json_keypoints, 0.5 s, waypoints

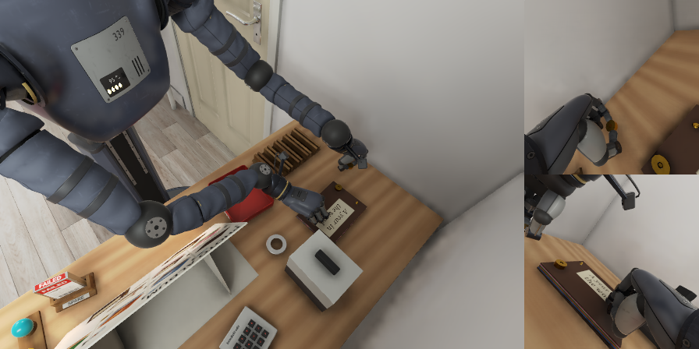R 572 122 21, 52 5 -85, 85 6 52, 0, tips 21 44 80, 17 51 125, 6 44 75, -10 40 66, -22 39 60. L 586 334 28, 1 0 -100, -54 -84 0, 8, tips 18 -30 106, 18 -63 108, 6 -45 65, -10 -42 58, -22 -41 52. Base. Camera 575 -278 743, -25 51 -82, 87 49 3
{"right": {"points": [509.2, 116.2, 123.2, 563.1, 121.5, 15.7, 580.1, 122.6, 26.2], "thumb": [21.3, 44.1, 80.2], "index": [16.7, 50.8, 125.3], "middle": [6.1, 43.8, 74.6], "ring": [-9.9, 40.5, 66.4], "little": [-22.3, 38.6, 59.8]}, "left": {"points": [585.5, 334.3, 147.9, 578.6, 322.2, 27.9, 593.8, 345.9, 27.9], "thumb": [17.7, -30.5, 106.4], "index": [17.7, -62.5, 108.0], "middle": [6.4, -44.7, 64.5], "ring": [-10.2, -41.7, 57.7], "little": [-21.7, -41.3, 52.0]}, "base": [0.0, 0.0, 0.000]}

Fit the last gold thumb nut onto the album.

{"right": {"points": [511.1, 113.5, 107.5, 562.2, 117.3, -1.4, 579.5, 118.4, 8.6], "thumb": [21.2, 44.6, 80.1], "index": [17.6, 44.3, 122.4], "middle": [6.4, 43.8, 74.3], "ring": [-9.9, 40.1, 66.4], "little": [-22.3, 38.6, 59.7]}, "left": {"points": [592.9, 327.4, 149.6, 587.0, 318.8, 29.7, 597.1, 336.1, 29.6], "thumb": [18.1, -33.4, 105.4], "index": [19.1, -58.5, 106.4], "middle": [6.4, -44.2, 65.2], "ring": [-9.9, -41.5, 57.8], "little": [-21.4, -41.4, 51.8]}}
